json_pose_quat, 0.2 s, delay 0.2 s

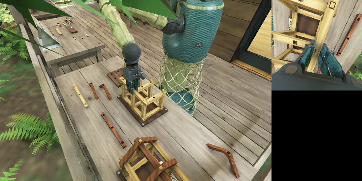R 642 -528 180, 1 0 -100, 56 -83 0, 20. Base. Camera 1246 -526 743, -72 2 -69, 3 100 0
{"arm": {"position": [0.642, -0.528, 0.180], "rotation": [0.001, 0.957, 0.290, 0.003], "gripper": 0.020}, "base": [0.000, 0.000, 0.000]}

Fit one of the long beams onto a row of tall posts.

{"arm": {"gripper": 0.038}}
